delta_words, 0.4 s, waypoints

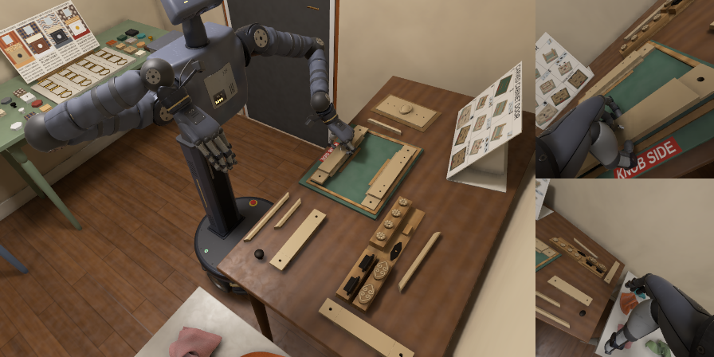R -199 600 667, 0 100 0, 78 0 -62, 96, tips 15 -12 123, 21 106 124, 4 106 125, -13 107 122, -28 104 102. L 178 1017 1074, 0 100 0, -79 0 62, 28, tips 17 -18 108, 17 -77 108, 6 -45 63, -10 -43 56, -22 -42 51. Base. Camera 1052, -8 72 68, 99 11 0

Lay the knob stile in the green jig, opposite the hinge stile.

R right 0t500500500 L right 1 down 8 tipaway 0 close 16t499483494i502517494m500501500r500500500l501501500 B500500500
